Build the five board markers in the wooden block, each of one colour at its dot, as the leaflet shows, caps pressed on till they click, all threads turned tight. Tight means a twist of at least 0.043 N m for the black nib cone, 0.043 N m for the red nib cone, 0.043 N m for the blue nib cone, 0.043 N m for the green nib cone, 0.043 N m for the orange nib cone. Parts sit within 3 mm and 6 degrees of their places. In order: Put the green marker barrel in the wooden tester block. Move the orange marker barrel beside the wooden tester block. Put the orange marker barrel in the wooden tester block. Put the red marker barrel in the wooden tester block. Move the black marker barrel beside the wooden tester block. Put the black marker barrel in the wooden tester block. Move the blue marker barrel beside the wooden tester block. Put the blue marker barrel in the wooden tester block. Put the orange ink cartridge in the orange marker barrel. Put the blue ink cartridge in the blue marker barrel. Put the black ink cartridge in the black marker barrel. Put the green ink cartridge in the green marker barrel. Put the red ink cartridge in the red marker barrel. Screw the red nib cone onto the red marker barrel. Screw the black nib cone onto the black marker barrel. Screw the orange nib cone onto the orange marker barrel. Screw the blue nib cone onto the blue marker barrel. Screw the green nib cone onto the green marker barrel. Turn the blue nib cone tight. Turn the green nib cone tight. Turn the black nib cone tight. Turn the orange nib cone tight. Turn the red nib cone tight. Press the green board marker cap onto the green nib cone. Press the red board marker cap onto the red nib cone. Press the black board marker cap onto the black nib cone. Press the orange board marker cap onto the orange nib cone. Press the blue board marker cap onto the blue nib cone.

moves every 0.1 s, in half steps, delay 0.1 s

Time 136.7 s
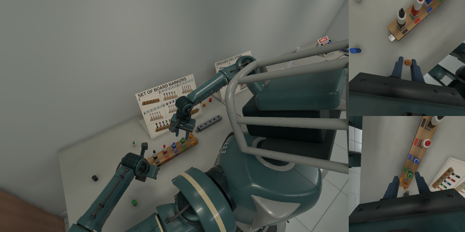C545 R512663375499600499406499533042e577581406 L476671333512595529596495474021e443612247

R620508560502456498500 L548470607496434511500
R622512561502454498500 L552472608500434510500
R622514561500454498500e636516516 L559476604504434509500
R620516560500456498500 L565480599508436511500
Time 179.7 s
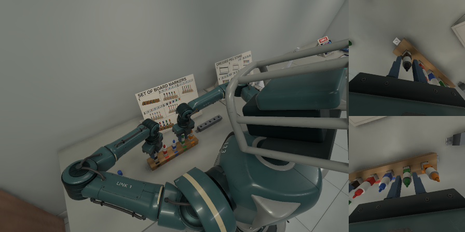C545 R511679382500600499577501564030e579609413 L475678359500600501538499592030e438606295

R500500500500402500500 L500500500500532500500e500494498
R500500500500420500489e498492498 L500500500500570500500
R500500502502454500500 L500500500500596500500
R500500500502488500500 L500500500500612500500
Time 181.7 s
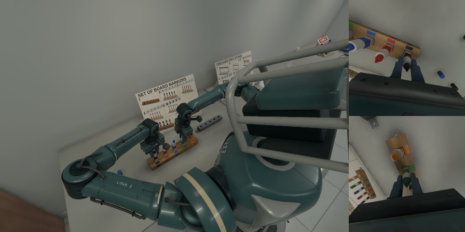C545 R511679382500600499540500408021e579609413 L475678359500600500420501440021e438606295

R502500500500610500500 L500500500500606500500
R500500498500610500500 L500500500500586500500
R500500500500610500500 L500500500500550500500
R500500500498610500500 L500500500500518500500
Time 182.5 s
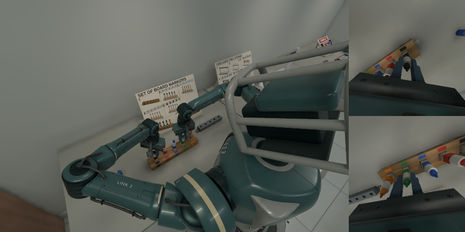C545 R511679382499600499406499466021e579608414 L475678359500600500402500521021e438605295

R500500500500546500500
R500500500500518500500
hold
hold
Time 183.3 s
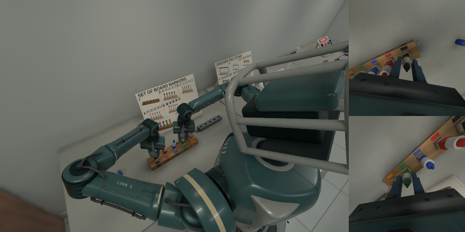C545 R511679382499600499402499481030e579608413 L475678359500600500400500497030e438605295

R500502500500390500500 L500500500500380500500
R500500502500390500500 L500500502500380502500
R500500500500388500500 L500500500500378502500e500498500
R500500500500390500500 L500500500500380500500
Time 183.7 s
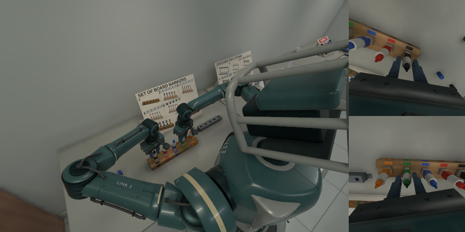C545 R511680382500600499445499417030e579608413 L475678359500600500437501423030e438606295

R500500500502386500500 L500500500500378500500
R500500500500388500500 L500500500500378500500e500496500
R500500500500390500500 L500500500500380500500
R500500500500390500500 L502500500500380500500
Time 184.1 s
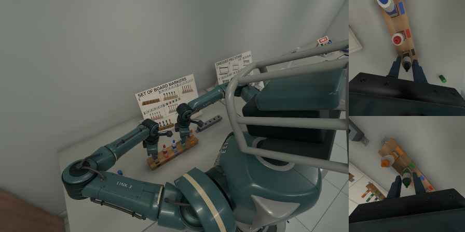C545 R511679382500600499523499403030e579609413 L475678359500600501521501402030e438605295

R500500500500388500500 L500500500500378500500
R500500500500388500500 L500500500500378500500e500498500
R500500500500390500500 L500500500500380500500
R500500500500390500500 L500500500500378500500
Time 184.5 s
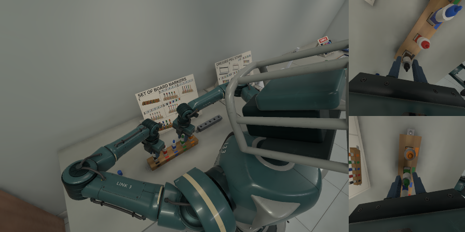C545 R511679382500600500586500450030e579609414 L475678359500600501589500454030e438606295

R500500500500388500500e500494500 L500500500500378500500e500500500
R500500500500388500500 L500500500500380500500
R500500500500388500500 L500500500500378500500
R500500500500390500500 L500500500500382500500e500500500
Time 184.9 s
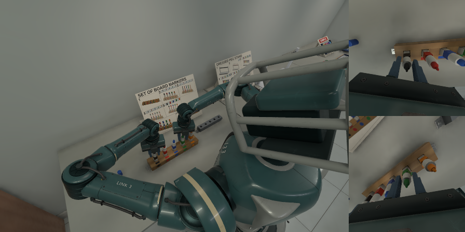C545 R511679382499600499596501529030e579608414 L475678359500600501592500540030e438606295

R500500500500388500500 L500500500500394500500
R500500500500390500500 L500500500500412500486
R500500500502404500500 L500500500500448500500
R500500500502420500486 L500500500500486500500
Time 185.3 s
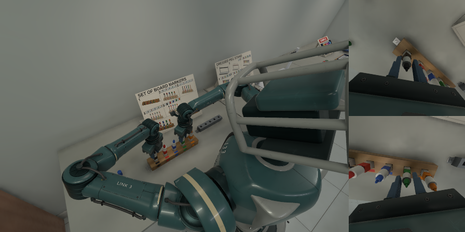C545 R511679382499600499546501589030e579609414 L475678359500600501539499592029e438606295

R500500498500452500500 L500500500500532500500e500494500
R500500500500486500500 L500500500500570498500
R500500500500528500500 L500500500500598498500
R500500500500564500500 L500500500500612500500e500498500
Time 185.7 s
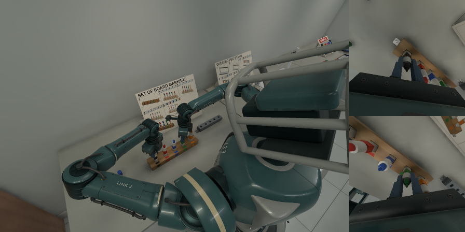C545 R511679382499600499510501599021e579609414 L475678359500600501553499585021e438606295

R500500500500590500500e500496500 L500500500500618500500
R500500500500604500500 L500500500500620500500
R500500500500608500500 L500500500500622500500
R500502500500612500500 L500500500500622500500
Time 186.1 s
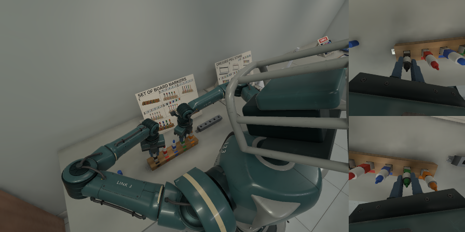C545 R511679382499600500564501577021e579609413 L475678359500600501599500516021e438605295

R500500500500612500500e500496500 L500500500500622500500e500496498
R500500500500610500500 L500500500500620498500
R500500500500610500500 L502500500500622500500
R500500500500612500500 L502500500500622500500e500498502
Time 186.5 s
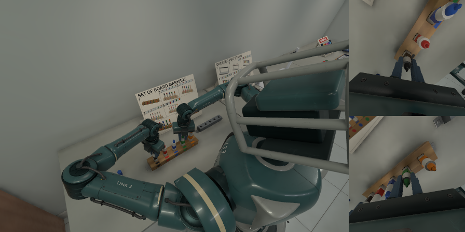C545 R511680382500600500600500507021e579609413 L475678359501600501575500434021e438606295

R500500500500612502500 L500500500500620500500
R500500500500612502500 L500500500500622498500
R500500500500612500500 L500500500500622500500e500496500
R500500500500612500500 L500500500500620500500
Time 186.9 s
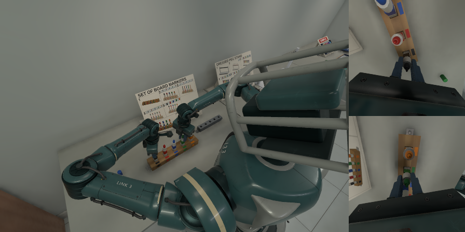C545 R511680382500600500573500432021e579609413 L475678359501600501495501400021e438606295

R500500500500610500500 L500500500500620500500
R500500500500612500500e498494498 L500500500500622500500e500498500
R500500500500610500500 L500500500500620500500
R502500500500612500500 L500500500500620500500
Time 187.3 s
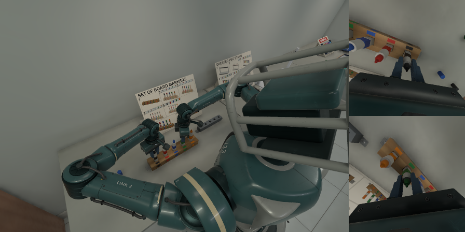C545 R511680382500600499500499400021e578609413 L475678359500600501420501440021e438605295

R502500500500610500500 L500500500500606500500e500498500
R500500500500610500500 L500500500500586500500
R500500500500612500500 L500500500500554500500
R500500500500610500500
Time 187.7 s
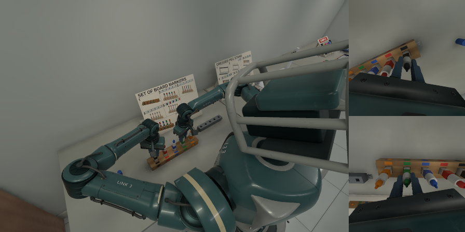C545 R511680382500600499428499431021e579608413 L475678359500600501401500512021e438605295

R500500500500598500500 L500500500500504500500
R500500500500580500500e500496500
R500500500500548500500
R500500500500518500500
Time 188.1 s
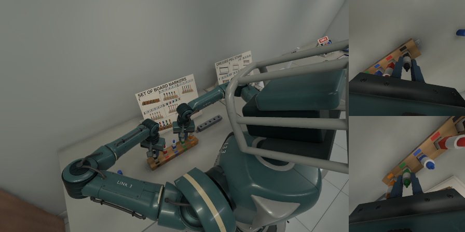C545 R511680382500600499400500495021e579609413 L475678359500600501402500521021e438605295

hold
hold
R500500500500502500515 L500500500500502500515
hold
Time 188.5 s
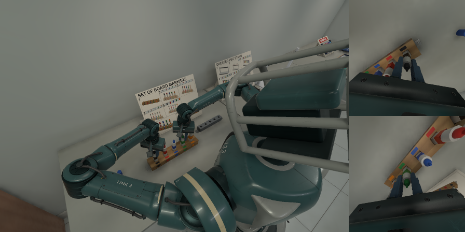C545 R511680382500600499400500502021e579608413 L475678359500600501402500521021e438605295

hold
hold
hold
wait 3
R500494500500494500500 L500492500500496500500
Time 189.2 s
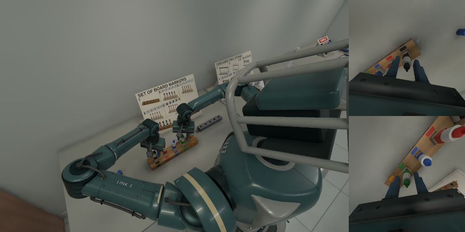C545 R511680382500600499400500503036e579608413 L475678359500600501402500522036e438605295

R500480500500486500500 L500476500500488500500
R500468500500464500500 L500458500500466500500
R500464500500430500500 L502444500500432500500
R502464502500406500500 L505434503500406500500e503466495
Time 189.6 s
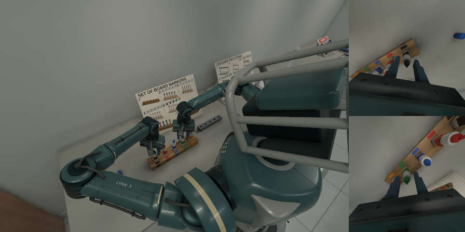C545 R511676382500600499400500490036e579606413 L475674359500600501400500510036e438603295

R507460505500396500500 L507430507500396500500e506460501
R512460510500392500500 L514430511500392500500e510460510
R519466515500392498500 L526434517498390500500e513462522
R526474519500390498500 L536454526498388500500e515466536
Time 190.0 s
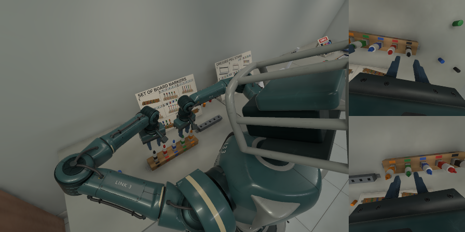C545 R512668383500600499432499426036e581603414 L477659360500600501419501441036e439596294

R533482522500390500500 L543486532500390500500e517476546
R536494526500390500500 L541522531500390500500e518490549
R536506526500390500500 L531552520500390500500e512506540
R529516521500388500500 L516566511500388500500e508514531
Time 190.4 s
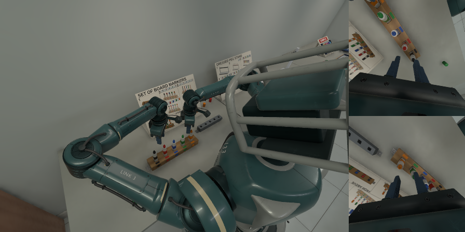C545 R519664388500600500506500400036e589602416 L485655366500600501487501401036e443590303

R517524513500390500500 L507562505500390500500e504514520
R509528506500392500500 L502552502500390500500e500516512
R505526503500392500500 L500542502502390500500e499512506
R500522502502390500500 L500538500502392500500e502510508
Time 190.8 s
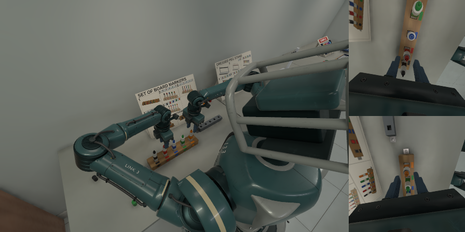C545 R523668391500600499577500436036e594606418 L488668367500600500563500422036e444594309

R500522500502390500500 L500534498500398500500e502510508
R500522500500390500500 L500530500500414500500e502510508
R500522500500392498500 L500524500500442500500e501508506
R500522500500396500500 L500516500500468500500
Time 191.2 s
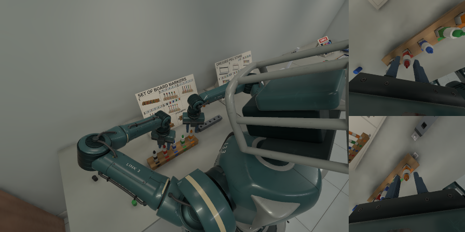C545 R523673391499600500599501511036e594608418 L488675367501600501599500484036e444596310

R500520498500402500500 L500508500
R500518500500420500500
R500514500500444500500 L500500500500500500500
R500510500500466500500
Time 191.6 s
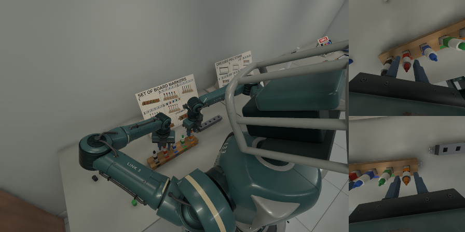C545 R523677391499600499569501572036e594611418 L488678367500600501600500499036e445597311

hold
hold
hold
R500500500500500500483
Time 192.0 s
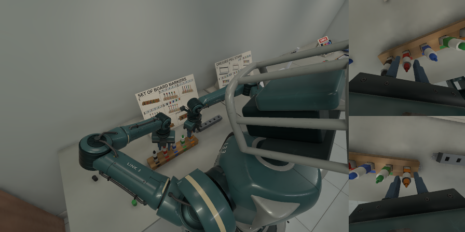C545 R523679391499600499558501582036e594611418 L488678367500600501600500499036e445597311

hold
hold
hold
R500500500500518500500
